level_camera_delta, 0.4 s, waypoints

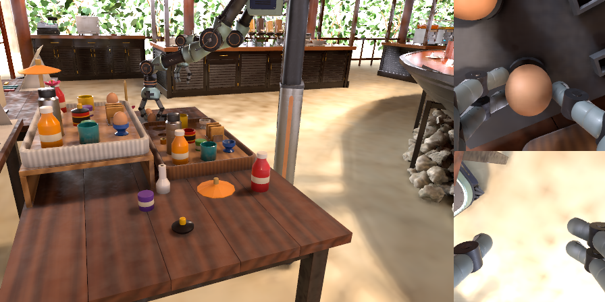R -257 369 2069, 0 100 0, -78 0 63, 68, tips 0 -43 145, 12 42 147, -12 42 147. L -346 455 1560, 0 100 0, 99 0 -15, 36, tips 0 28 146, 12 -26 147, -12 -26 147. Base. Camera 1259, 1 37 93, 100 -3 0

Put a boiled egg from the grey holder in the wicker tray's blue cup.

R500500500500500500501t500500500i500500500m500500500 L500495500500500500484t500494499i500504498m500504499 B500500500
